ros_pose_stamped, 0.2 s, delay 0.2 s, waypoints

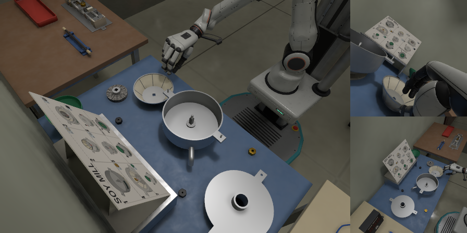R 522 -339 100, 53 5 -85, 84 7 53, 28, tips 21 42 177, 33 91 178, 9 91 178, -14 57 94, -30 55 84. Base. Camera 1032 284 888, -37 -42 -83, -78 62 4
pose: {position: {x: 0.5222, y: -0.3391, z: 0.0998}, orientation: {x: 0.650, y: 0.708, z: 0.205, w: 0.186}}
gripper: {position: 0.0276}
thumb: {thumb_x: 0.0212, thumb_y: 0.0419, thumb_z: 0.1766}
index: {index_x: 0.0334, index_y: 0.0907, index_z: 0.1780}
middle: {middle_x: 0.0087, middle_y: 0.0909, middle_z: 0.1776}
ring: {ring_x: -0.0138, ring_y: 0.0569, ring_z: 0.0940}
little: {little_x: -0.0303, little_y: 0.0551, little_z: 0.0844}
base: {forward: 0.0000, left: 0.0000, turn_left: 0.000}

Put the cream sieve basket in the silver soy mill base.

pose: {position: {x: 0.5250, y: -0.3388, z: 0.0958}, orientation: {x: 0.650, y: 0.708, z: 0.205, w: 0.186}}
gripper: {position: 0.0275}
thumb: {thumb_x: 0.0212, thumb_y: 0.0420, thumb_z: 0.1766}
index: {index_x: 0.0334, index_y: 0.0908, index_z: 0.1780}
middle: {middle_x: 0.0087, middle_y: 0.0910, middle_z: 0.1776}
ring: {ring_x: -0.0138, ring_y: 0.0562, ring_z: 0.0931}
little: {little_x: -0.0301, little_y: 0.0550, little_z: 0.0844}
base: {forward: -0.0004, left: -0.0001, turn_left: 0.000}
